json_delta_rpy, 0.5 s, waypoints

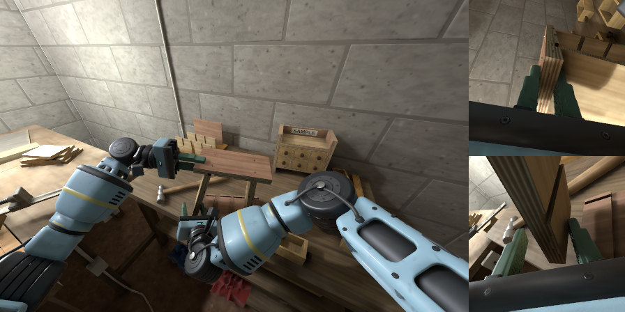R 562 112 873, 94 29 -19, 21 -90 -37, 52. L 564 62 1058, -15 -98 -13, 2 12 -99, 18. Base. Head -4 35. Camera 201 -7 1331, 82 -6 -57, -7 -100 0

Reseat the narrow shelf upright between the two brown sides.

{"right": {"position": {"x": 1.2, "y": 6.4, "z": 3.6}, "rotation": {"roll": 1.2, "pitch": -0.6, "yaw": 0.7}, "grip": 0.46}, "left": {"position": {"x": -0.9, "y": -2.7, "z": -2.3}, "rotation": {"roll": -0.5, "pitch": 0.3, "yaw": -0.2}, "grip": 0.00}, "base": {"forward": -0.1, "left": 0.2, "turn_left": 0.0}, "head": {"pan": 0.2, "tilt": 0.0}}
